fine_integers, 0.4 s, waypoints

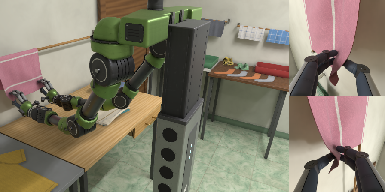R 821 -100 1033, 80 -5 60, -60 3 80, 0, tips 0 -4 142, 12 6 144, -12 6 144. L 825 96 1027, 79 4 61, 61 3 -79, 0, tips 0 4 140, 12 -7 143, -12 -7 144. Base. Camera -391 938 1631, 40 -82 -41, -89 -45 5
82103,-9971,103278,7376,6916,13987,0,0,-445,14196,1152,626,14400,-1151,639,14403,82465,9631,102670,-7292,6958,-14082,0,0,408,14050,1152,-668,14348,-1151,-707,14390,0,0,0

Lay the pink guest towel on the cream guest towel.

74766,-10169,111838,7743,7294,13814,0,0,1446,13080,1152,-906,13657,-1151,-908,13656,74899,9873,111864,-7669,7380,-13995,0,0,-1138,13136,1152,701,13710,-1151,703,13655,3,0,2
